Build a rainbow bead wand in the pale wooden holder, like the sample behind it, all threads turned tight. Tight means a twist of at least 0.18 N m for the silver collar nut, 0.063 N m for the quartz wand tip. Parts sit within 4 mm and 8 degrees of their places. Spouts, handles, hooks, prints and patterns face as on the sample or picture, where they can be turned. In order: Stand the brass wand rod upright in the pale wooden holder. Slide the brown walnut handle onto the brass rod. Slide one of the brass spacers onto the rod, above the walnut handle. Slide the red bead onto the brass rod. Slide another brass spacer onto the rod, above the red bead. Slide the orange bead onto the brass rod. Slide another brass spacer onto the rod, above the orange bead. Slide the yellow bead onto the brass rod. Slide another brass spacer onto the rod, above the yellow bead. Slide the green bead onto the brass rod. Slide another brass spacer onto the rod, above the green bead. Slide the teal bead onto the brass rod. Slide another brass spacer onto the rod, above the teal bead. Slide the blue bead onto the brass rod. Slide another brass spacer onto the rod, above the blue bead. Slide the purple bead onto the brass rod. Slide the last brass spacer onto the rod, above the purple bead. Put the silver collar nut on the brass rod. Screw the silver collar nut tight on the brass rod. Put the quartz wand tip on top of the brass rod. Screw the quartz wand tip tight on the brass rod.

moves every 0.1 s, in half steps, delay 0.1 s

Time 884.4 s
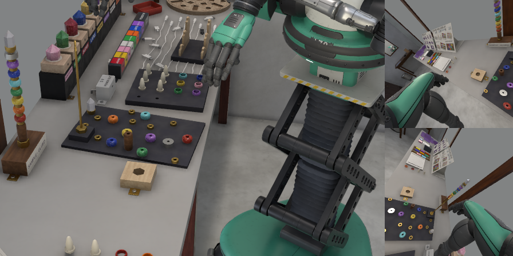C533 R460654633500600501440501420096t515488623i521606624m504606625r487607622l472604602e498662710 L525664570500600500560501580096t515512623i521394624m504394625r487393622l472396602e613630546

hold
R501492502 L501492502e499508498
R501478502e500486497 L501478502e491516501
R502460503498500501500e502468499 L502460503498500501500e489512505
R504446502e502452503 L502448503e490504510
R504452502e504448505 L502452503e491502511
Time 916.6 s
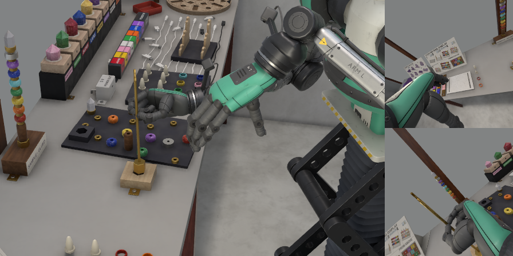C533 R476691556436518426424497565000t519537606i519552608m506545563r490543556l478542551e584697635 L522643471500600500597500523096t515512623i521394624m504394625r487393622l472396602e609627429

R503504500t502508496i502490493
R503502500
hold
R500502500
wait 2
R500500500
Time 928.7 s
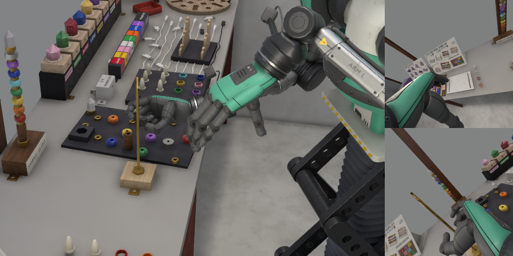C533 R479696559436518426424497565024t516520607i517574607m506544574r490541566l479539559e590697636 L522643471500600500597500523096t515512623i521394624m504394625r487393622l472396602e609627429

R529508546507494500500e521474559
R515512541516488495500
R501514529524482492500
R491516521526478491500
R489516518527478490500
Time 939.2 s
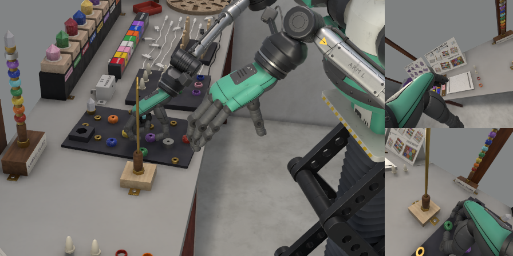C533 R485725584506594465402500482020t517522606i517571607m507544571r490540563l478539556e554653666 L522643471500600500597501523096t515512623i521394624m504394625r487393622l472396602e609627429

R549506598502500499500r500500502
R549508598m500500501r500500502l500500502
R548512596
R542516588
R531518566
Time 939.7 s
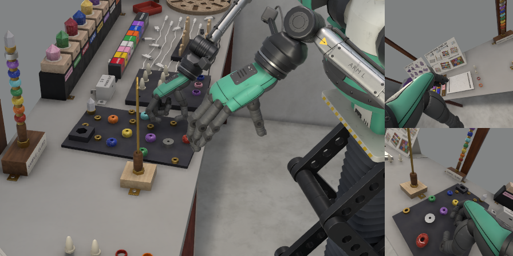C533 R496728609506594466402500483020t517522606i517571607m507544574r490540566l478539559e568637678 L522643471500600500597501523096t515512623i521394624m504394625r487393622l472396602e609627429

R521516542
R510510520
R505504506
hold
hold
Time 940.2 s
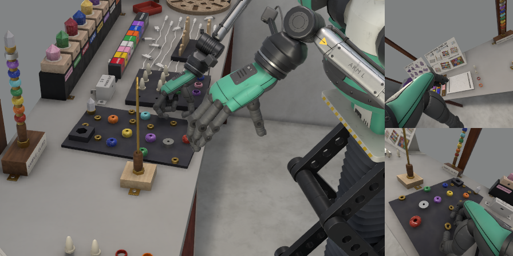C533 R500730617506594466402500483020t517522606i517571607m507544574r490540566l478539559e572632680 L522643471500600500597501523096t515512623i521394624m504394625r487393622l472396602e609627429

R500500500
R500500500501500502500
hold
hold
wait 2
R496512501t500503500i500497500
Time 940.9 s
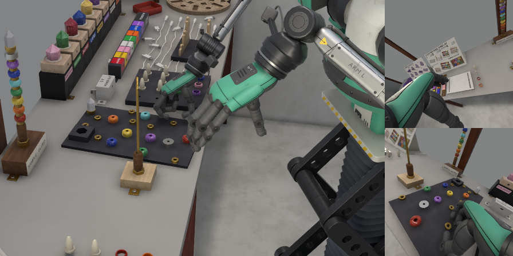C533 R500730617506594467402500483020t517522606i517571607m507544574r490540566l478539559e572632680 L522643471500600500597501523096t515512623i521394624m504394625r487393622l472396602e609627429

R493524500t500501500i500499500
R494526499t500504499i501497499m500500498r500500498l501501499
R497520500t500503500i500498500m499500500r501500500l501501500
R498512501t500501500i500498500r500500499
R500508500i500499501m500500501r500500501l500500501
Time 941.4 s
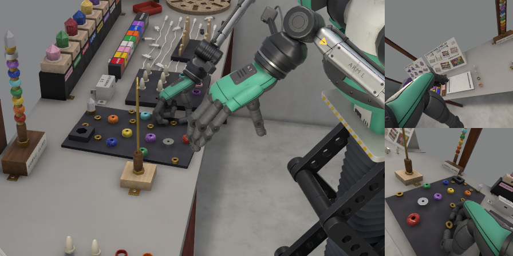C533 R499735617506594466402500483015t517526606i517568607m506544573r490540565l479539559e570636679 L522643471500600500597501523096t515512623i521394624m504394625r487393622l472396602e609627429

Ri500499500
Rt500503500i500496499m500500498r500500499l500500499
Rt501504499i501495498m500500497r500500497l500500497
Rt500500501i500501500m500500501r500500501l500500501
Rt500501501i500499501r500500502l500500502
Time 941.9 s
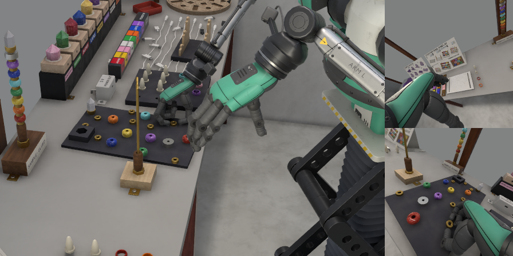C533 R499736617506594467402500483010t517528605i518564606m506544572r490540564l479539558e570636679 L522643471500600500597501523096t515512623i521394624m504394625r487393622l472396602e609627429

R498496501t500503501i500497501l500500502
R500494500
Rt500504500i500495500
R499496498t500503500i500495500
Rt500503500i501495500
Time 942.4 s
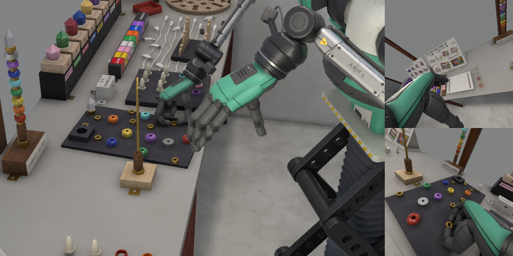C533 R499735617506594467402500483005t517532606i518561608m506544574r490540566l478539560e570636679 L522643471500600500597501523096t515512623i521394624m504394625r487393622l472396602e609627429

Rt500500499i500499499r500500499
Rt501502498i501497498m500500498r500500498l500500498
Rt501505497i501495497m500500497r500500497l501500497
Rm500500497r500500497
R501498502t500506497i501493497m500500497r500500497l501501497
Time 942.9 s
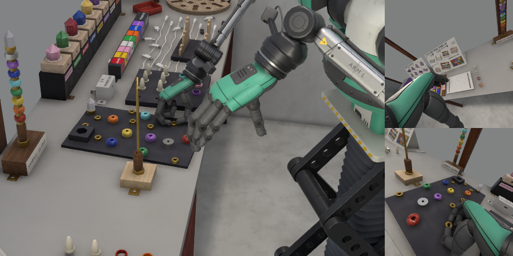C533 R499735617506594467402500483005t518532606i518560608m506544571r490540563l479539557e570636679 L522643471500600500597501523096t515512623i521394624m504394625r487393622l472396602e609627429

R501484502m500500497r500500497
R499466498m500500497r500500497l500500498
R491442484m500500497r500500497l500500498
R485424466
R478414449m500500497r500501497l500501498
